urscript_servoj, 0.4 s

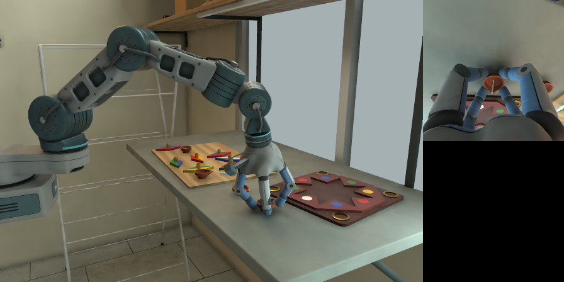R joints 24 16 46 74 -18 53 -85, 647 -329 24, 20 8 -98, 47 87 17, 40, tips 0 -28 157, 30 0 157, 0 31 158, -31 0 157. Torso joints 583. Base. Camera 213 -996 368, 39 89 -23, 91 -40 -2
servoj([0.4115, 0.2753, 0.8074, 1.2912, -0.3157, 0.9171, -1.4878])
rq_move(191)
set_thumb([0.000, -0.028, 0.157])
set_index([0.030, 0.000, 0.157])
set_middle([0.000, 0.031, 0.158])
set_ring([-0.031, 0.000, 0.157])
set_torso([0.583])
set_base([0.000, 0.000, 0.0000])

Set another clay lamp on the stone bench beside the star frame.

servoj([0.4125, 0.2745, 0.7986, 1.2874, -0.3200, 0.9296, -1.4814])
rq_move(183)
set_thumb([0.000, -0.032, 0.158])
set_index([0.033, 0.000, 0.157])
set_middle([0.000, 0.034, 0.157])
set_ring([-0.034, 0.000, 0.157])
set_base([0.000, 0.000, -0.0002])
